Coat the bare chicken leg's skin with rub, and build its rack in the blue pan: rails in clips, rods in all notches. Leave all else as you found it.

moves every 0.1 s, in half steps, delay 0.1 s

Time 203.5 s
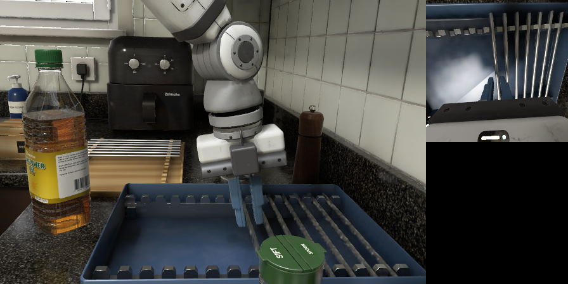C516 R515561364517598501598483504014e439448329

R430474610505548510500
R425490623504554512500
R426494622505556510500
R426498622503556510500
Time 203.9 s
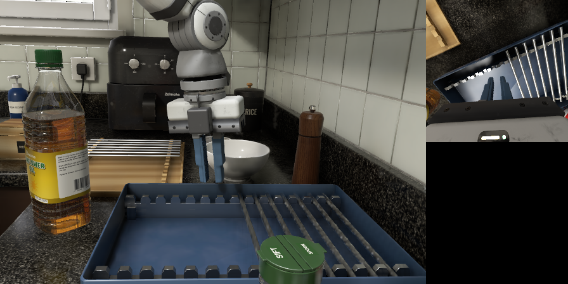C516 R500555386510599499594490469014e432447338

R424502621503556510500
R422502620503556510500
R423502618502556507500
R421504618500556504500
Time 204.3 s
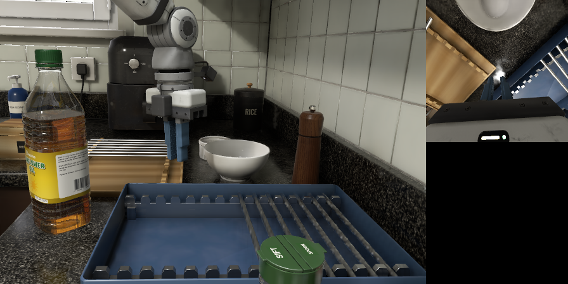C516 R484555412503600498574496433014e427453352

R418506614501556503500
R416504614503556503500
R416502614504556501500
R415504611504556501500
